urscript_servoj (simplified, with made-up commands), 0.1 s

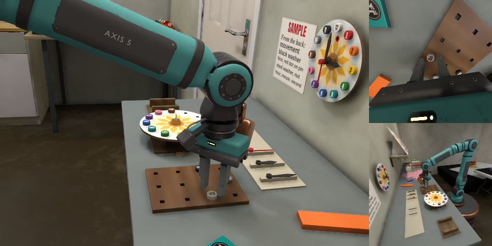R joints 4 -10 123 0 67 -43, 529 -32 34, 0 0 -100, -62 78 0, 30. Base. Camera 288 -531 414, 30 86 -41, 95 -31 5
servoj([0.0693, -0.1699, 2.1391, 0.0013, 1.1675, -0.7441])
rq_move(185)
set_base([0.000, 0.000, 0.0000])

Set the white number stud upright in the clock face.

servoj([0.0708, -0.1614, 2.1584, 0.0015, 1.1399, -0.7456])
